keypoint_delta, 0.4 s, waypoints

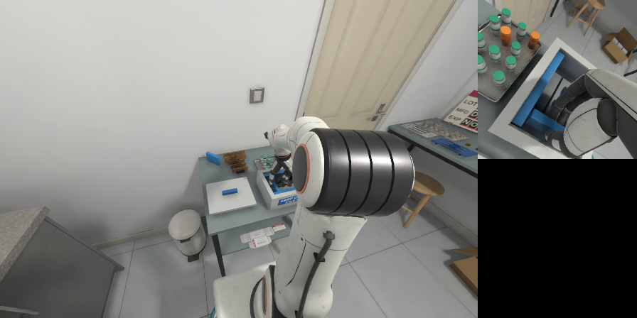R 185 619 534, -35 93 -8, 90 36 23, 19, tips 21 46 177, 34 86 179, 9 87 178, -14 61 79, -31 59 72. Base. Camera 710, 0 65 76, 100 0 0

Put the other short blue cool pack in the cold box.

R521498507460473488466492490t500497500i500504500m500503500r500498506l501498505 B500500500
